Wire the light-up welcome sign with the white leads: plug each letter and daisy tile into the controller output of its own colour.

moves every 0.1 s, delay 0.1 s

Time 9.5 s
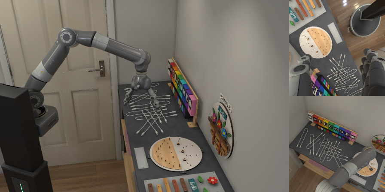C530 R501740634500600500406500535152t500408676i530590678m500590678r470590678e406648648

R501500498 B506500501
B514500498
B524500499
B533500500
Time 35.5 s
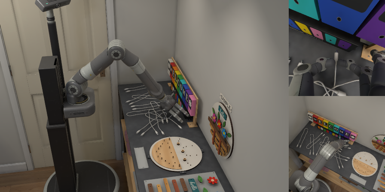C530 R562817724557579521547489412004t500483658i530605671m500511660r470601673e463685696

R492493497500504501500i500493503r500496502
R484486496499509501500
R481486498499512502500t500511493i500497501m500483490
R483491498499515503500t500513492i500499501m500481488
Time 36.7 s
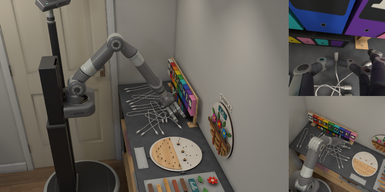C530 R563815723555583500516490402004t500484659i530600674m500511661r470600674e461683720

R501499500
Ri500498501r500498501
hold
hold
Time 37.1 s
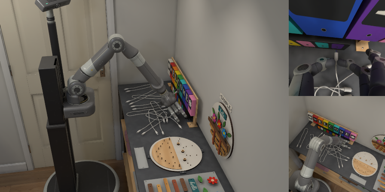C530 R565816724556583500516490402004t500484659i530595676m500511661r470596676e462683720

R500500499
hold
R500500499
hold
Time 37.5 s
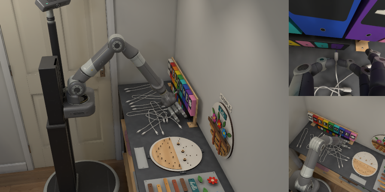C530 R565816724556583500516490402004t500484659i530595676m500511661r470595676e462683720

hold
R503499501500501500500
R505498502500502500500
R506498502
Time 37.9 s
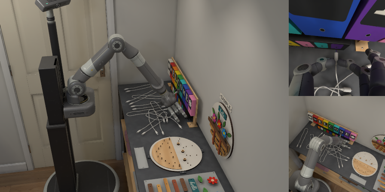C530 R566815724556583500515490402004t500484659i530595676m500511661r470595676e462684721

R506499501
R505500500
R504500501
R505500502t500512492m500481488
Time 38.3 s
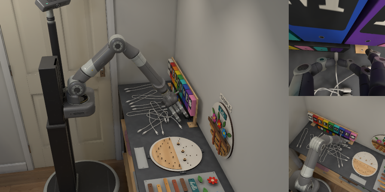C530 R568815724555583499514490402004t500484659i530595676m500511661r470595676e463685721

R505500502t500514491m500478486
Rt500516490m500476483
Rt500518488m500473480
Rt500520487m500471478
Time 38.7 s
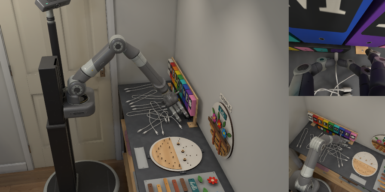C530 R568815724555583499514490402004t500484659i530595676m500511661r470595676e463685721

Rt500520486m500469477
Rt500516490m500476483
R502499500t500505497m500491495
R501499500t500499500m500501500
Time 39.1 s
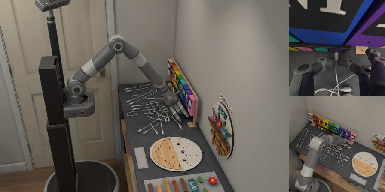C530 R568815724555583499514490402004t500484659i530595676m500511661r470595676e463685721

Rt500498500m500502500
R501501500500500499500t500496500m500504500
R500504499499500496500t500494500i500505498m500508500r500505497
R500506500499500492500t500494499i500517491m500509499r500516491
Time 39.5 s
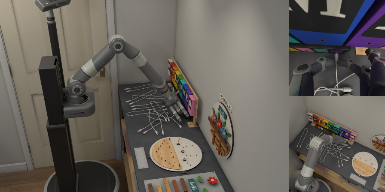C530 R569815724557582499514489402008t500481659i530595676m500513661r470595676e463685723

R500506501499500490500i500520489r500517491
R501505500499501490500i500519488r500521487e498509530
R501503499i500514490r500515489e499506517
Ri500509492r500510492
